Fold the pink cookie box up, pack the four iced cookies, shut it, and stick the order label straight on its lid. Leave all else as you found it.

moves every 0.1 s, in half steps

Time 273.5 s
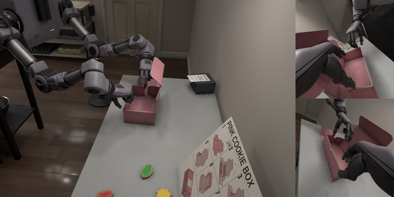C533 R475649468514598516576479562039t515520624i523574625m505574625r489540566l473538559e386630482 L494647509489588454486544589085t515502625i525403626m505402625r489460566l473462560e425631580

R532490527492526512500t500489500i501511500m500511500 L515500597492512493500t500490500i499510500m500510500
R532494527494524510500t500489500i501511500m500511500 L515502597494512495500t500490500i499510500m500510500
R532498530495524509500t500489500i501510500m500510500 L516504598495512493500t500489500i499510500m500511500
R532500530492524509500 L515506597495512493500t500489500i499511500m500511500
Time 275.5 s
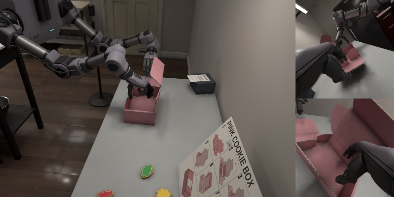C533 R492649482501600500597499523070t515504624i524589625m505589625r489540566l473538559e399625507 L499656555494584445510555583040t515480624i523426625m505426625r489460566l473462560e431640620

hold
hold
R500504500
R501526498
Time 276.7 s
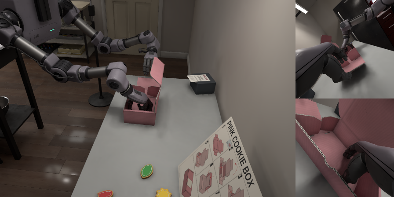C533 R492670481501600500597499523071t515502624i524589625m505588625r489540566l473538559e395631507 L500655555494584445510555583040t515480624i523426625m505426625r489460566l473462560e431640620

R489528504
Rt500503500
Rm500501501 L496500502
Rt499503501 L497502500499500502500t500498500i500502500m500501500
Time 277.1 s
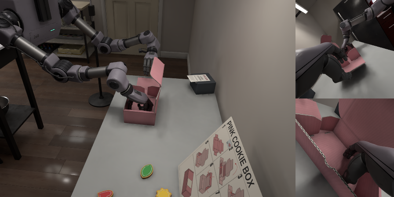C533 R492670481501600499597499522071t515503624i524589625m505589625r489540566l473538559e395631507 L500655555494583445510555583040t515480624i523426625m505426625r489460566l473462560e431640620

R489528504m500501501 L495518490493500502500t500495500i500505500m500505500
Rt499504501 L491534479487500502500
L491542474486500501500t500495500i500502500m500502500
Rm500502501 L492540475486500501500t499500500i500501500m500501500
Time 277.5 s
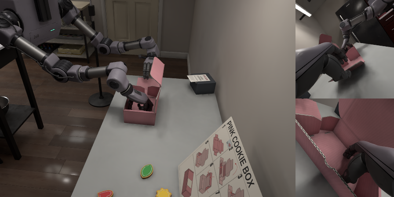C533 R492670481501600499597499522071t515503624i524589625m505589625r489540566l473538559e395631507 L499662550493578438510562578030t515475624i523430625m505430625r489460566l473462560e430640618

Rt499504501 L495524485t500498500i500502500m500502500
Lt500501500i500501500m500501500
Rt499505501
Rt499505500 L495502503t500499500i500501500m500501500
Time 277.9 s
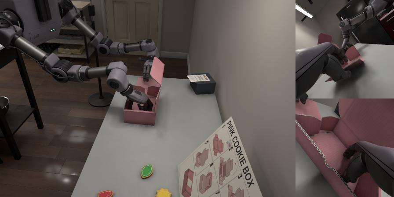C533 R492670481501600499597499522071t515503625i524589625m505589625r489540566l473538559e395631507 L499664548493577436509564576029t515476624i522431625m505431625r489460566l473462560e430640617

Rt500504500i500498500m500499500 Lt500495500i500505500m500505500
Rt500508500i500496500m500496500r500500498l500500499
Rt500513500i500493500m500493499r500500497l500500497 Lt500495500i500505500m500505500
Rt500511500i500496500m500495500r500500497 Lt500496500i500505500m500505500
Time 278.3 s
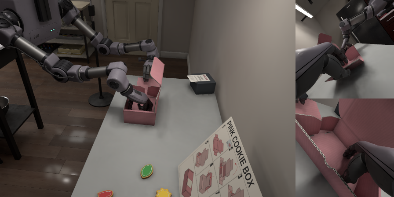C533 R491670481501600499597499522068t515503624i524587625m505585625r489540564l473538557e395631507 L499664548493577436509564576018t515470624i522437625m505437625r489460566l473462560e430640617

Rt500509500i500498500m500498500r500500497 Lt500496500i500505500m500505500
Rt500507500i500499500m500502500r500500497l500500498 Lt500496500i500505500m500505500
Rt500505500i500499500m500503500r500500497 Lt500496500i500505500m500505500
Rt500504501i500500501m500503501r500501498l500501499 Lt500496500i500505500m500505500
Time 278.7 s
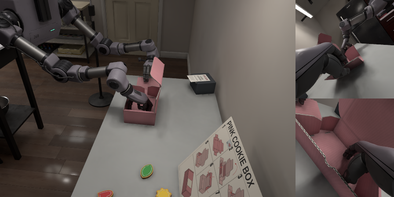C533 R491670481501600500597499522068t515504624i524588625m505585624r489540560l473538555e395631507 L499664548493577436509564576007t515465624i521443625m505443625r489460566l473462560e430640617

Rt500503501m500503501r500501500 Lt500495500i499505500m500505500
Ri500501500r500501502l500500501 Lt500495500i499506500m500505500
Rt500503500l500500502 Lt500495500m500504500
Rt500502500m500502500r500500502 Lt500496499i500502499m500502499
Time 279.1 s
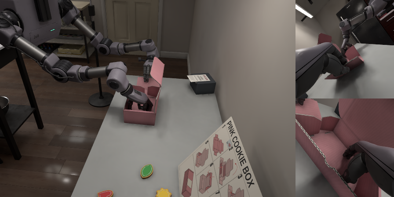C533 R491670481501600500597499522068t515503624i524587625m505587625r489541562l473538556e395631507 L499664548493577436509564576000t515463625i521447626m505447626r489460566l473462560e430640617

Rr500499502l500500502 Lt501489496i500504497m500504497r500500498l500500498
Lt502483493i499507496m500507495r500500497
Lt502483493i499508496r500500497l500500497
Rr500500501 Li499510497m500509496r500500497
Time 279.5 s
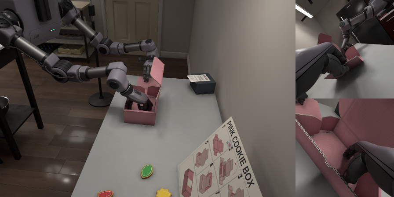C533 R491670481501600500597499523068t515503624i524587625m505587625r489540564l473538558e395631507 L499664548493577436509564576000t515460624i521447625m505447625r489460563l473462557e430640617

Lr500500497l500500498
Lr500500497l500500498
Rl500500501 L497502503m500508496r500500497l500500498
hold
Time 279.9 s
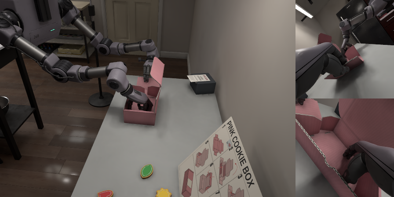C533 R491670481501600500597499523069t515503624i524587625m505587625r489540564l473538558e395631507 L499664548493577436509564576000t515461624i521448626m505448625r489460560l473462555e430640617

Rr500500501 L497498500r500499497l500499498
L496478486514500499500
L493456471527500497500
L493446462532500496500i499508496r500499499l500499498
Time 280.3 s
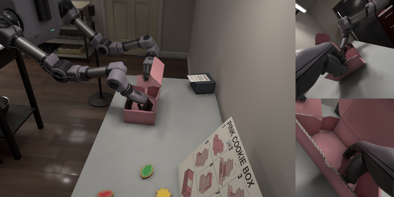C533 R491670481501600500597499522069t515504624i524587625m505587625r489540565l473538559e395631507 L498658544494584447510554584000t515461624i521448626m505448625r488459557l473461553e430640613

L493448462532500496500
L491448458530500496500
L491452455527500497500
L491458452524500497500
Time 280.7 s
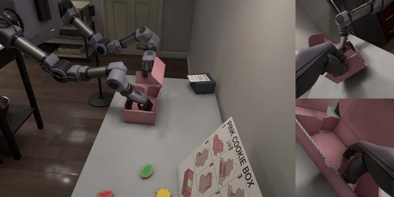C533 R491670481501600500597499522069t515504624i524588625m505587625r489540565l473538559e395631507 L497648535496594466511534593000t515460624i521447625m505447625r488458556l472461551e431635598

L490462447521500497500
L488470443518500497500
L490478441517500499500
L490484441515500497500
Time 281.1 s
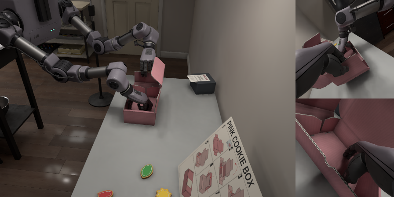C533 R491670481501600499597499522069t515504624i524588625m505587625r489540565l473538559e395631507 L496642525497598478512522597000t515460624i521447625m505447626r488458556l472461551e431626583

L488488443513500498500
L492494464508500499500
L495500488
hold
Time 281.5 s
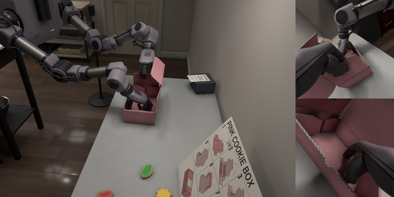C533 R491670481501600500597499522069t515503624i524587625m505587625r489540565l473538559e395631507 L495640517498599485512515598000t515460624i521447625m505447626r488458556l472461551e431620576

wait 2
Lt502489496i499508497m500507496r500499500l500499500
Lt501496499i500503499m500503499
Lt500501500i500499500m500499500r500501500l500501500
Lr500501500l500501500
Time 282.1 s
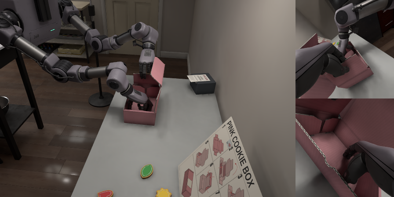C533 R491670481501600500597499522069t515503624i524587625m505587625r489540565l473538559e395631507 L495640517498599485512515598002t515463624i521445626m505446626r488458556l472461551e431620576

Li500499500m500499500
Lt500499500i500499500m500499500
Lt500501499i500497499m500497499
Lt500506499i501492499m500492499r500501503l500501502
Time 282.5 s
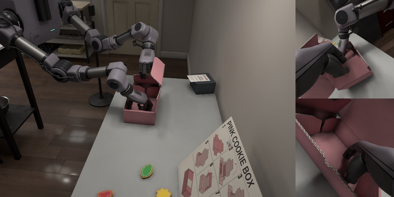C533 R491670481501600500597499522069t515503624i524587625m505587625r489540565l473538559e395631507 L495640517498599485512516598006t514465624i521443625m505444625r488458556l472461551e431620576

Lt501511499i501488499m500490499r500501505l500501505
Lt501513499i501491500m500491500r500501505l500501506
Lt501510500r500501506l500501505
Lt501507500l500500503
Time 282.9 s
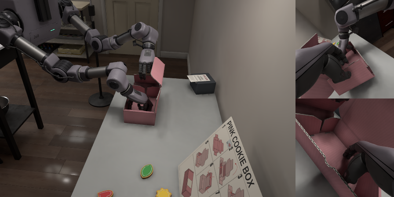C533 R491670481501600500597499522069t515503624i524587625m505587625r489540565l473538559e395631507 L495640517498599484512516598030t515479623i522433625m505434625r489460563l473462558e431620576

L498504506497500500500t501507500i500497500m500496500r500500504l500500502
L500504524489500501500t501509500i501493500m500493500
L503500545479500503500t500511500i501490501m500490500
L503490552479500503500t500506500
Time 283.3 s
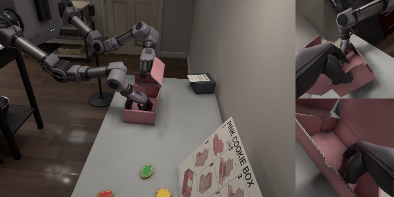C533 R491670481501600500597499523069t515503624i524587625m505587625r489540565l473538559e395631507 L496640523497597474512526596049t516489624i523425625m505425625r489460566l473462559e431625582

L501482551482500503500t499499501
L502476544483500504500t499495501i500499500
L502476541483500504500t499494501
L499484526t500496500
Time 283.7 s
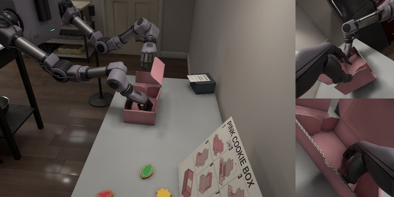C533 R491670481501600500597499522069t515503624i524587625m505587625r489540565l473538559e395631507 L497634531496593463511537592047t515485625i523423626m505423625r489460566l473462559e433629592

hold
hold
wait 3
L496504502
L495506503
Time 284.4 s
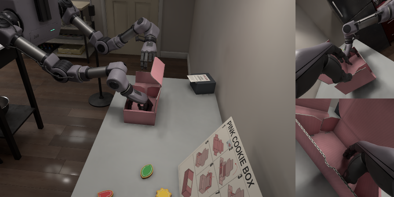C533 R491670481501600500597499522069t515503624i524587625m505587625r489540565l473538559e395631507 L497634531496593463511538592046t515484624i523423626m505423625r489460566l473462559e434630593

hold
hold
L497502503
hold
L500510516496500502500
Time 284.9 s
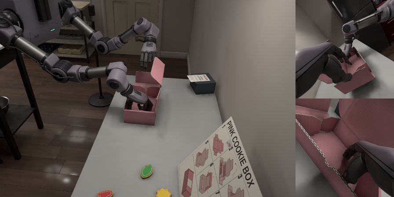C533 R491670481501600500597499523069t515503624i524587625m505587625r489540565l473538559e395631507 L497634532496592462511538592046t515484624i523423626m505423625r489460566l473462559e433630594

L503530545487500502500
L507548572482500503500
L508560580479500503500
L505560562476500503500
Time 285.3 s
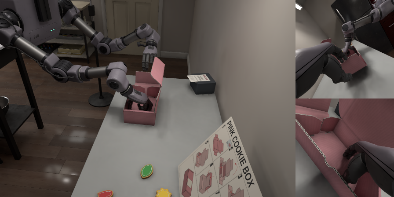C533 R491670481501600500597499522069t515503624i524587625m505587625r489540565l473538559e395631507 L499645545494586450510550586046t515484624i523423626m505423625r489460566l473462559e432637609

L499552523479500503500
L495546493480500504500
L494540479482500503500
L494530476485500503500
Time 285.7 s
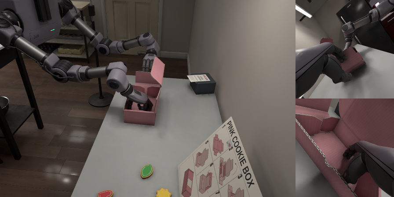C533 R491670481501600500597499522069t515503624i524587625m505587625r489540565l473538559e395631507 L498653543492578438509563577046t515484624i523423626m505423625r489460566l473462559e430640614

L492508469489500501500
L491492461
L490488457497500500500
L491490458496500502500
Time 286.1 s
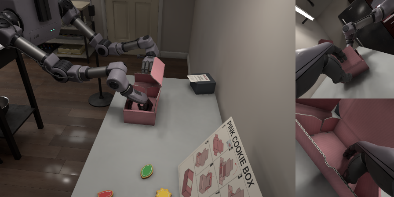C533 R491670481501600500597499522069t515503624i524587625m505587625r489540565l473538559e395631507 L497652534492575434509567574046t515484624i523423626m505423625r489460566l473462559e430640609

L490494460496500502500
L491496458
L491500458504500498500
L491502455510500498500i500501500
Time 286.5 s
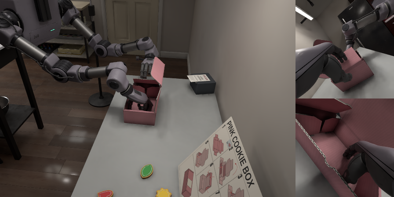C533 R491670481501600500597499522069t515503624i524587625m505587625r489540565l473538559e395631507 L496651525492575434509566574046t515484624i523423626m505423625r489460566l473462559e429638602

L491504455514498499500t500495500i500503500m500502500r500500499
L491508458520498498500t501491499i500505499m500505499r500500497l500500498
L490514460527500497500t500499500i500499500m500501500r500501500l500500501
L492514467527500497500t500503500r500500501l500500501
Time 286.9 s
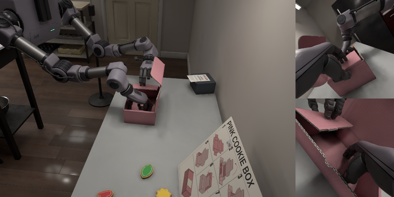C533 R491670481501600500597499522069t515503624i524587625m505587625r489540565l473538559e395631507 L495652517493583445510556583036t516478624i523427625m505426624r489460564l473462558e429634591

L495508485517500499500m500497501
L496506499506500500500
Lm500498501
hold
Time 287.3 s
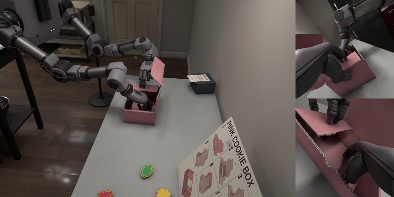C533 R491670481501600500597499522069t515503624i524587625m505587625r489540565l473538559e395631507 L495653515494587451510549586044t515483624i523424626m505423625r489460566l473462560e428633588

Li500501500
L496506499510500498500i500504500m500504500
L495510496524500497500t500493499m500504499l500500499
L495512493532500496500t500491499i500504499m500505498r500500498l500500498
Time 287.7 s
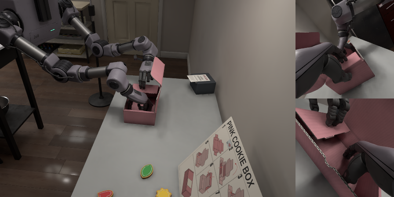C533 R491670481501600500597499522069t515503624i524587625m505587625r489540565l473538559e395631507 L495655514496592461511539591040t515481624i523427626m505425625r489460566l473462559e428631585

L494514495535500496500m500504499
L494514495535500496500r500500497l500500498
L494518498535500496500i500502500
L495522503535500496500i500501500
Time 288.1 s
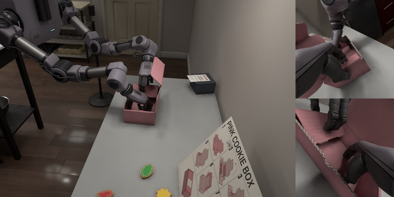C533 R491670481501600500597499522069t515503624i524587625m505587625r489540565l473538559e395631507 L495657515499599486512514598034t515477624i523429625m505428624r489460563l473462557e428625577

L496522507535500496500t501495500i500502500m500502500
L497518510517500499500i500502500m500503500
L498510511490500502500i500503500m500503500
L498508514473500503500t500497500i500503500m500503500
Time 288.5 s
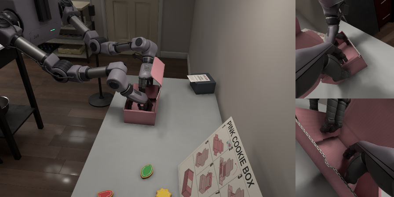C533 R491670481501600500597499523069t516503624i524587625m505587625r489540565l473538559e395631507 L495660516499600493512507599029t516474624i523430625m505429625r489460563l473462557e428622575

L498506514468500504500t500497500i500504500m500504500
L498504511473500503500t500496499m500503499
Lt500496499m500504499
L498504506494490500500t500496499i500505499
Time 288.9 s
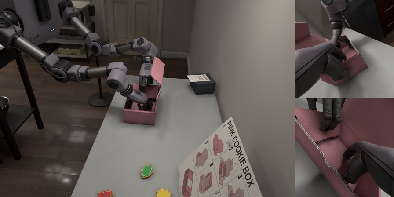C533 R491670481501600500597499523069t515503624i524588625m505587625r489540565l473538559e395631507 L495660517497597476511524596025t515471623i522431625m505431625r489460563l473462557e428628581

L496504505494474500500
L493504505494466500500m500504499
L495504503493462499500t501495499l500500499
L495504503494472500500t502494499i500503499m500506498r500499499
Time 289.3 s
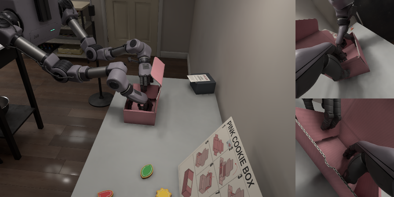C533 R491670481501600500597499523069t515503624i524588625m505587625r489540565l473538559e395631507 L495660517503596472490528595023t515471623i522434625m505431625r489460563l473462557e420637581

Lt502493499i500503500
Lt502492498m500507498r500500499l500499499
Lt502491498i500503500m500508498r500500499
Lt503490498i500504499m500508498
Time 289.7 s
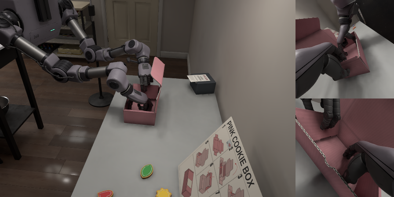C533 R491670481501600500597499522069t515503624i524588625m505587625r489540565l473538559e395631507 L495660517505596471485529594019t515469623i522436625m505433625r489459561l473461555e418638581

Lt503489498i500505499m500508498r500500499l500500499
Lt503487496m500509497r500500499
L494502500t503486496i500505499m500510497l500500499
Lt503484495i500506498m500511496r500499499
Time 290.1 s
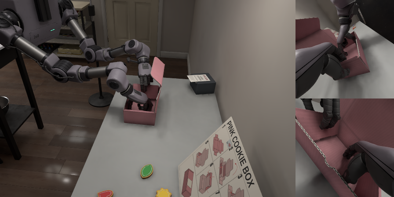C533 R491670481501600500597499522069t515503624i524587625m505587625r489540565l473538559e395631507 L495660517505596471485529594017t515468623i522438625m505434625r488459560l473461554e418638581

Lt503483495r500499499
Lt504481494i499507498m500512496r500499499l500499499
Lt504480493m500512495r500500499
hold
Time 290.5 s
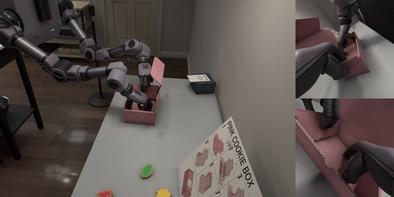C533 R491670481501600500597499522069t515503624i524587625m505587625r489540565l473538559e395631507 L495660517505596471485529594016t514467623i522439625m505435625r488458559l472460553e418638581

Lt504479492i499508497m500513494r500500499l500500499
L494504500t505478491m500514494r500500499
L494510500t505477491i499509497
L493516502t505476491m500515494r500500499
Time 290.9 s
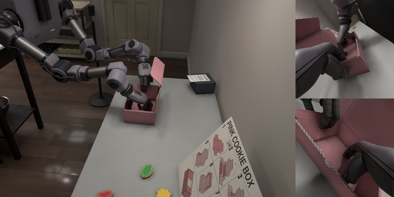C533 R491670481501600500597499522069t515503624i524587625m505587625r489540565l473538559e395631507 L495660517505596471485529594014t514467623i522439624m505435625r488458558l472461553e418639581

L489520504
L489524504t505475490i499510497m500516493l500500499
L489524504
Lt506475490i499512496m500517492r500499499l500499499
